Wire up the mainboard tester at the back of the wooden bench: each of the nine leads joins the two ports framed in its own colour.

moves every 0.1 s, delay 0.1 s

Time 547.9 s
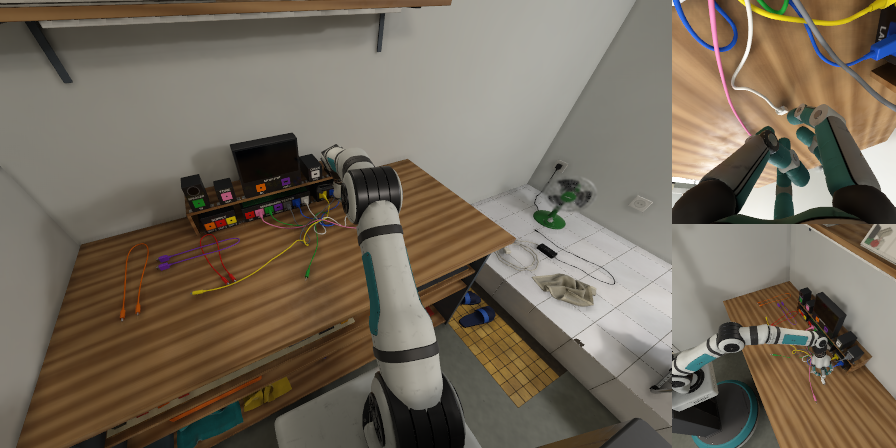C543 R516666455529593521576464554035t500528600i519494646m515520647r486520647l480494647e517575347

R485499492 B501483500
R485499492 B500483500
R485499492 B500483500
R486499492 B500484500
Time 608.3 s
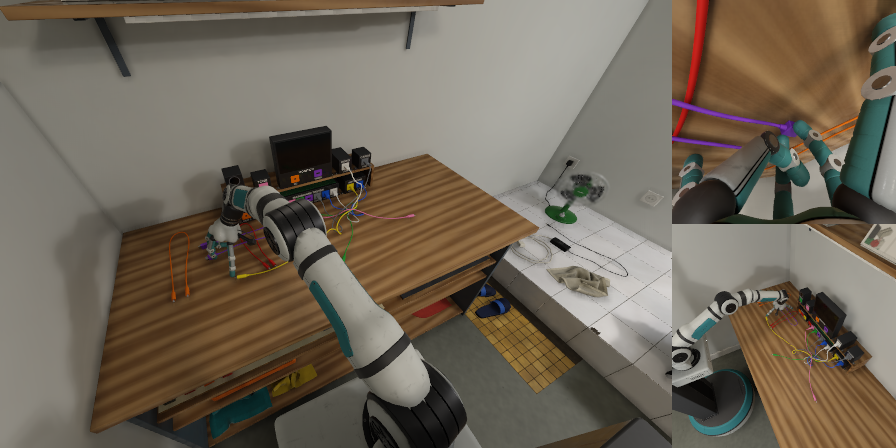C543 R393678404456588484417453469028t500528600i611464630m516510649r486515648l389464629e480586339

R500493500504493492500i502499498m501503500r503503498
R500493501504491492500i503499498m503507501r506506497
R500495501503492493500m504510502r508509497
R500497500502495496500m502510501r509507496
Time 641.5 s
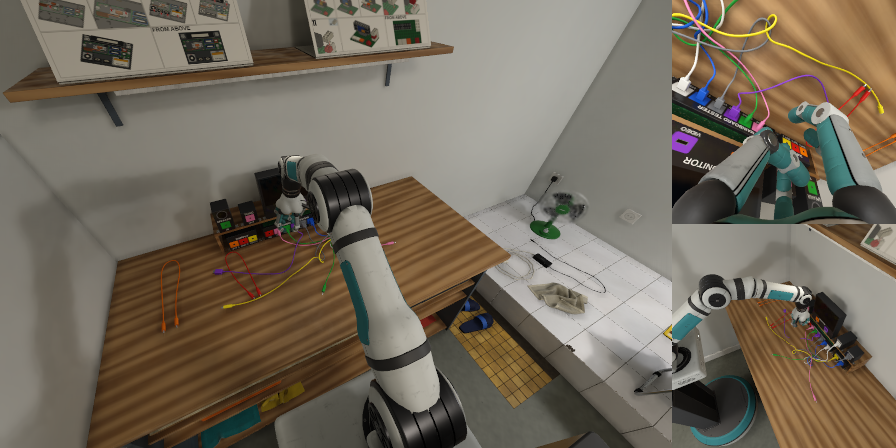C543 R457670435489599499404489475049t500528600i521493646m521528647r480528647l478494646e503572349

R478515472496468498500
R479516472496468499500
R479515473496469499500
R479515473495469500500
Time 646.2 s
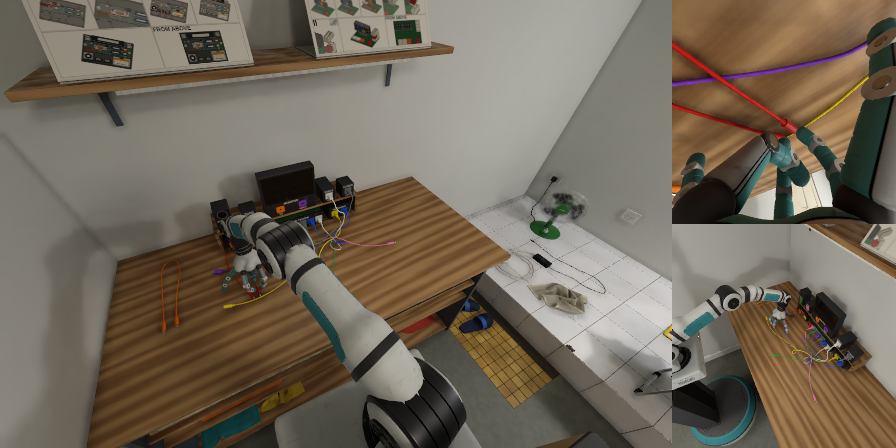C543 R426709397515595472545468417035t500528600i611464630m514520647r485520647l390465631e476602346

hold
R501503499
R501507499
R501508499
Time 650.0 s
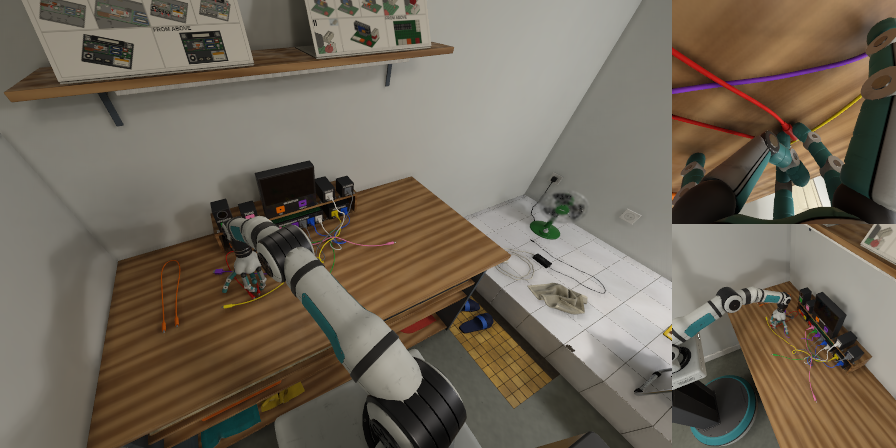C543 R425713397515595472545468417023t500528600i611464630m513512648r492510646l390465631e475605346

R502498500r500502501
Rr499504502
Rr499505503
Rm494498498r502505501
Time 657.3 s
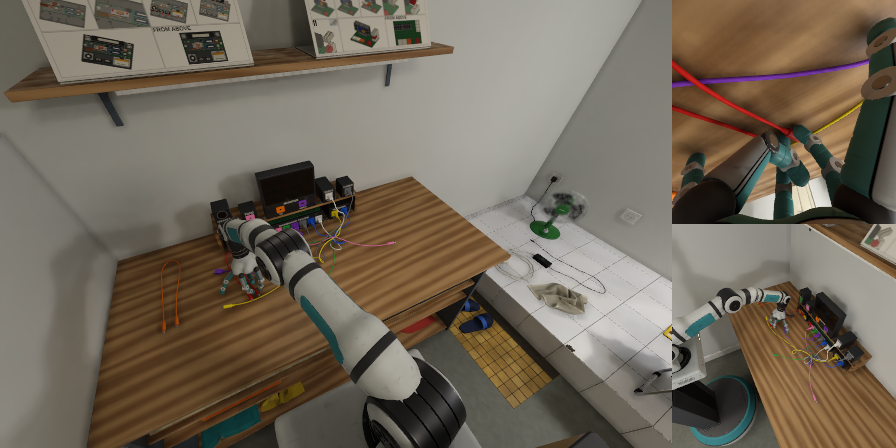C543 R423713397516595473549469419029t500528600i611464630m512516648r488516648l390465631e474607346

Rm492493496r508493496
Rm492494495r508494495
Rm492496496r508497496
Rm491498496r508500497
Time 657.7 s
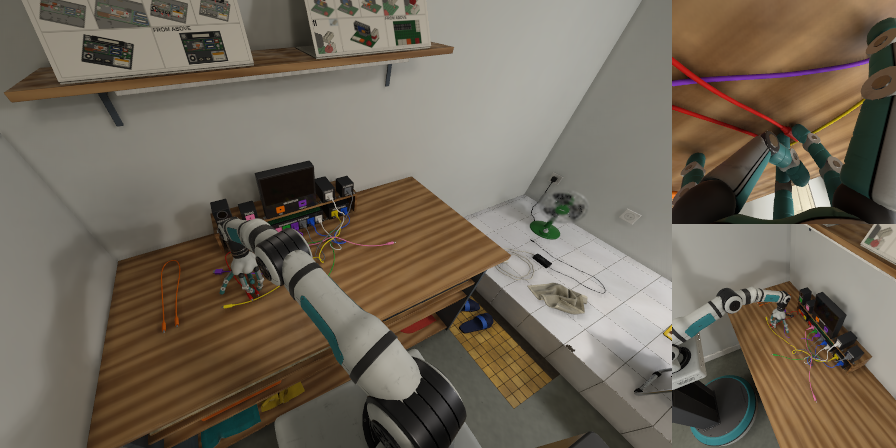C543 R423713397516595473549468419025t500528600i611464630m511513648r489512648l390465631e474608346

Rr508502498
Rr509504497
Rr510505496
R501500499r511505496
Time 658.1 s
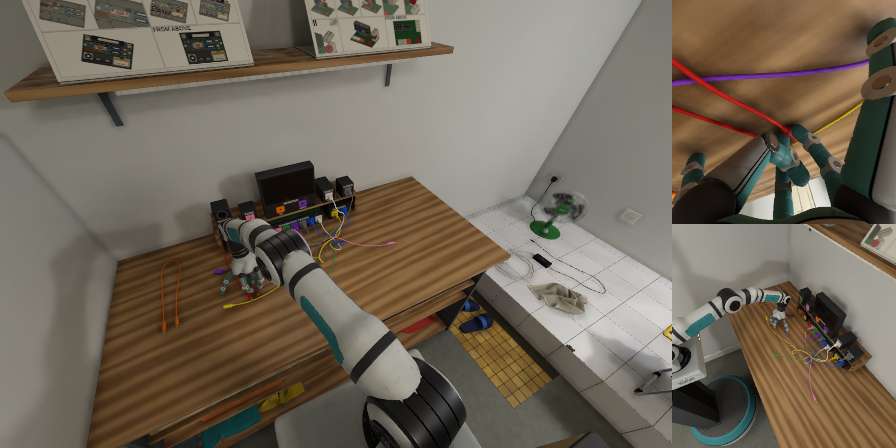C543 R423713397516595473549468419025t500528600i611464630m511513648r489512647l390465631e474608346

R501499499r512503496
Rr512500497
Rr512496498
R502498499
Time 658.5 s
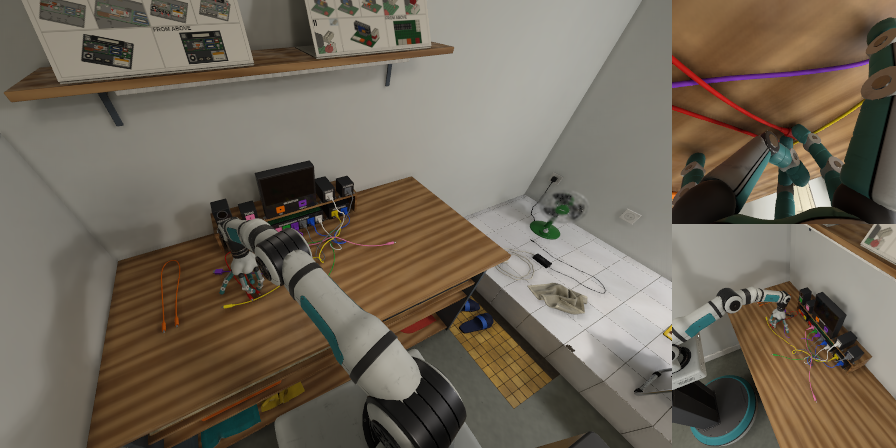C543 R423713397516595473549469419027t500528600i611464630m512513648r491517646l390465631e474607346

hold
hold
hold
R501499500
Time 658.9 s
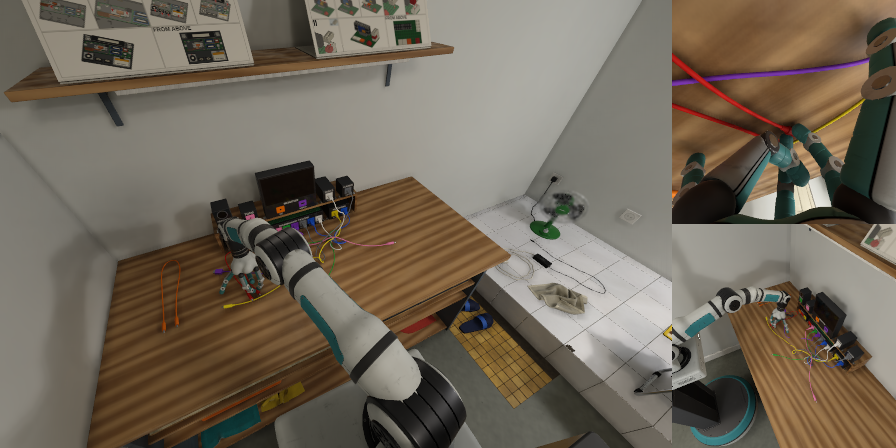C543 R423712397516595473549469419026t500528600i611464630m512513647r492516648l390465631e474607346

hold
hold
R502499499
hold
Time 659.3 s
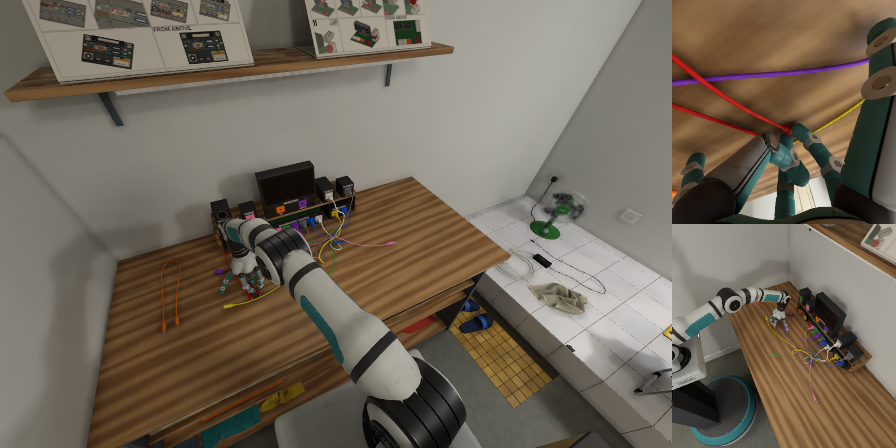C543 R423712397516595473549469419026t500528600i611464630m512513648r493516648l390465631e474607346

hold
hold
R501498499
hold
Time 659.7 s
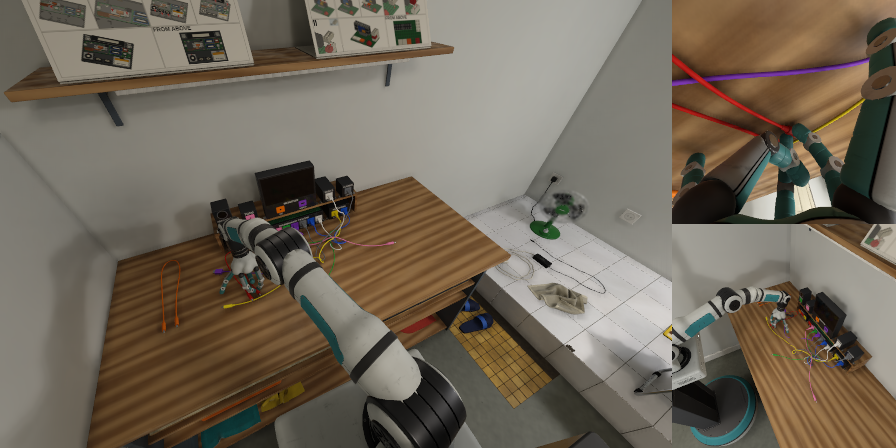C543 R423712397516595473549469419026t500528600i611464630m513513648r493515648l390465631e474607346

R501497499
R501496500
R501496500
hold
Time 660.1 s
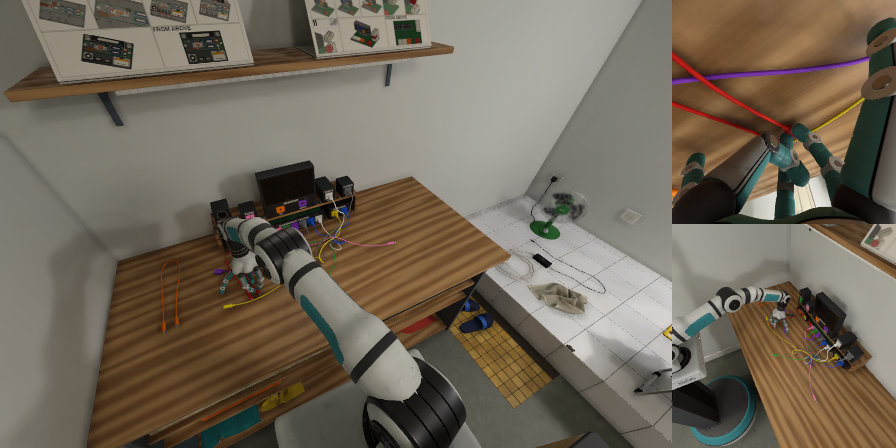C543 R423712397516595473549469419026t500528600i611464630m513513648r493515648l390465631e474606346

R501498499
hold
hold
R502496500
R502494500
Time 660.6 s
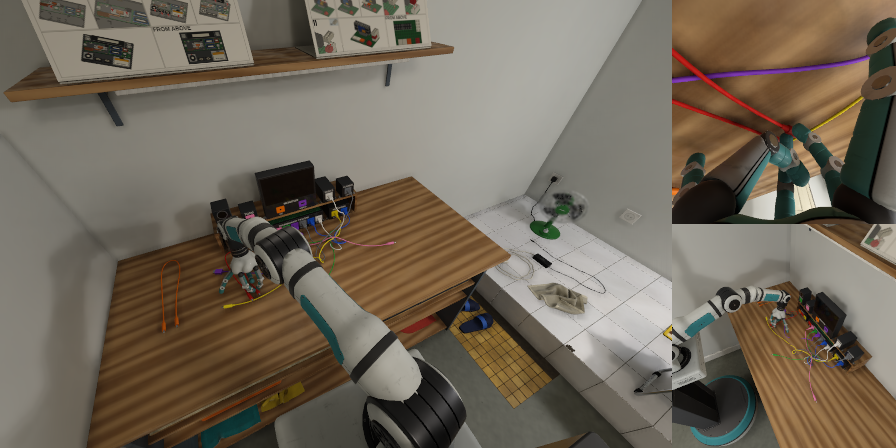C543 R423711397516595473549469419026t500528600i611464630m513513648r493515648l390465631e474606346

R501491499
R501490499
R501489499
R502489499
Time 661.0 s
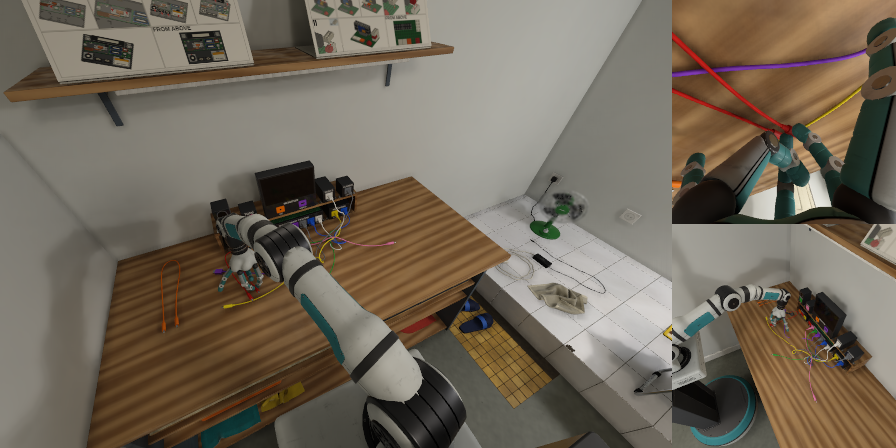C543 R423708397516595473549469419026t500528600i611464630m513513648r493515648l390465631e475603345

R501491499
R501494500
hold
hold
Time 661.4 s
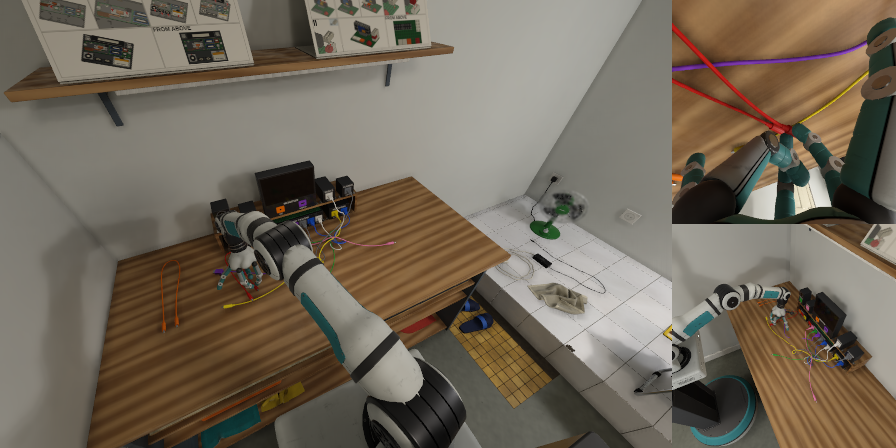C543 R423705397516595473549469419026t500528600i611464630m513513648r493515648l390465631e475601345

hold
Ri488504509r496500499l513504510
Ri478508515l524508515
Ri476508514l524508514
R501498499i475508512r500502499l526508511
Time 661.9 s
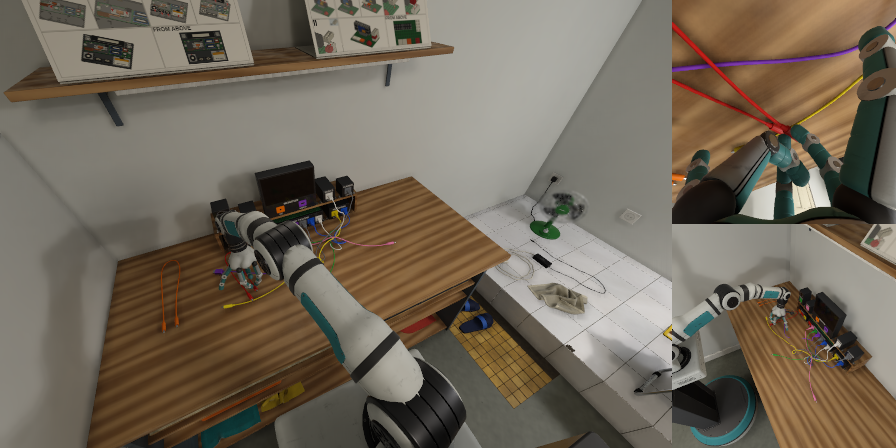C543 R423705397516595473549469419026t500528600i602467637m509513647r488515648l399467638e475601345

Ri474508509l527508508
Ri476508507r507496499l524508507
Ri477508505m498499499r505496499l521507505
Ri479507503r503497499l520507503
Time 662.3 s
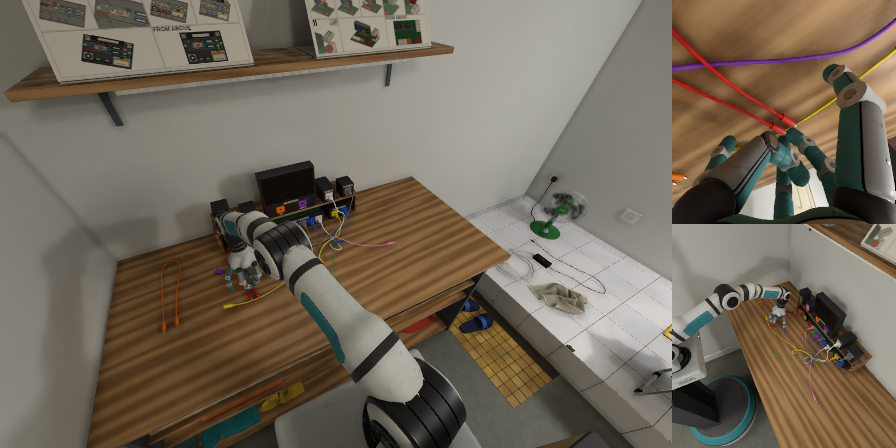C543 R423705397516595473549469419024t500528600i572477650m503512644r488516647l431477650e475601345

Ri480507502r501499499l520507502
Ri480506501l520506500
Ri481506500l519506500
Ri481506499l519506499
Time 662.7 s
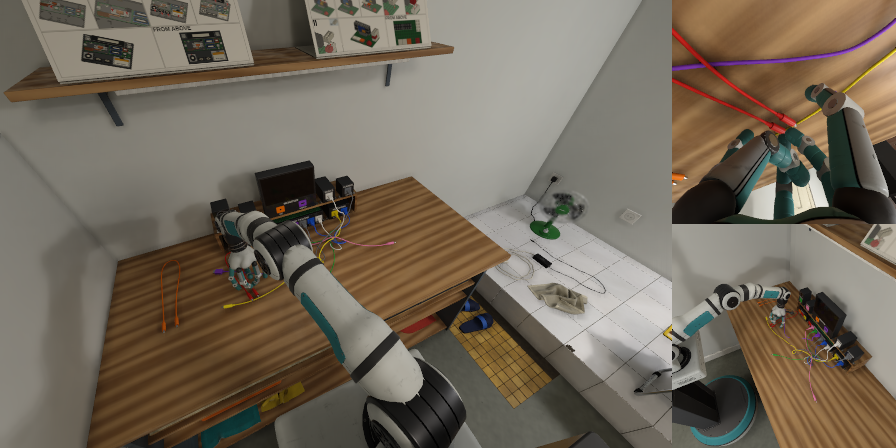C543 R423705397516595473549469419022t500528600i548485653m503511644r490514647l454485653e475601345

Ri500500499m509506503r496506500l500500499
Ri525492500m511509502l477492500
Ri528491501l472491501
Ri528491499l472491500
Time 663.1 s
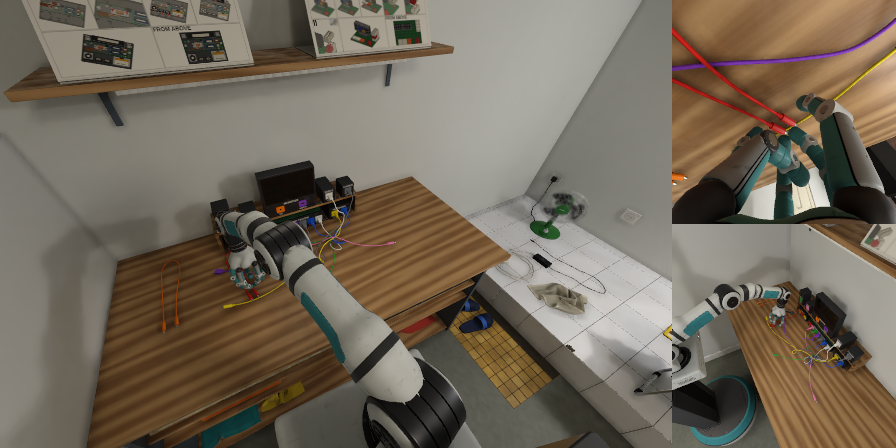C543 R423705397516595473549469419028t500528600i541487653m509514646r488517647l461487653e475601345

Ri527491495r499501500l472491496
Ri527491493l473491493
Ri526491491l475492492
Ri522493489l478493490
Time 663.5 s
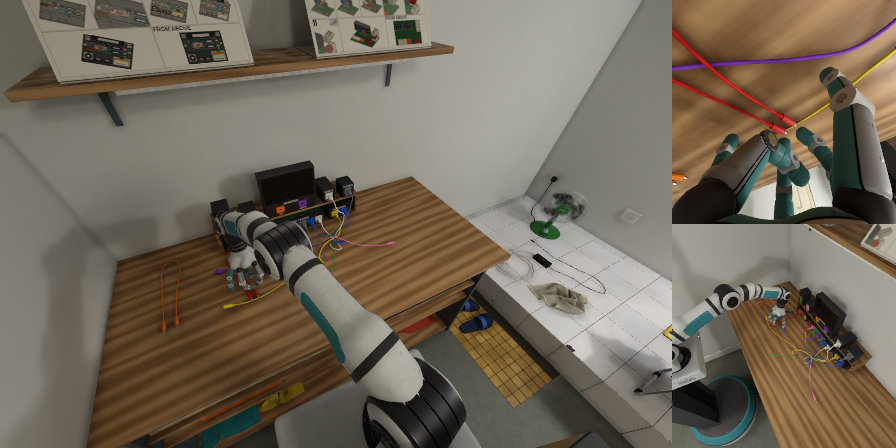C543 R423705397516595473549469419035t500528600i577475651m514520646r486520647l425476651e475601345

Ri518494489l481494489
Ri516495489l485495490
Ri516495488l485495489
Rl487496490
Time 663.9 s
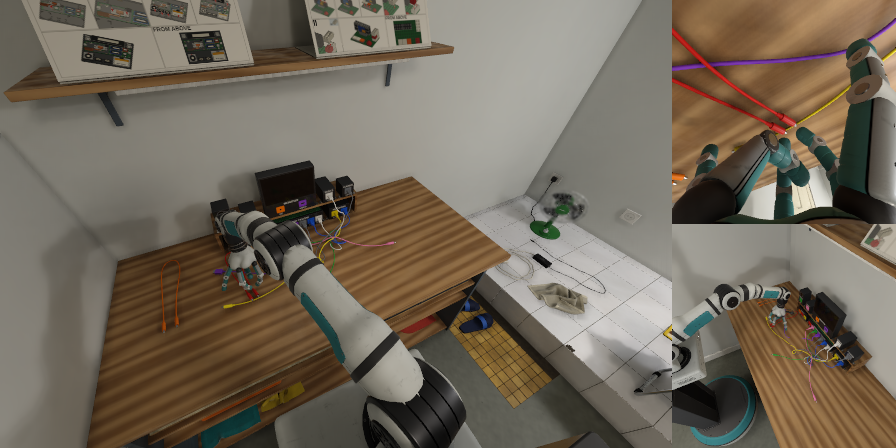C543 R423705397516595473549469419035t500528600i598468640m514520646r486520647l403469641e475601345

Rl491497492
R502501499
R501508497
R500514496500501500500
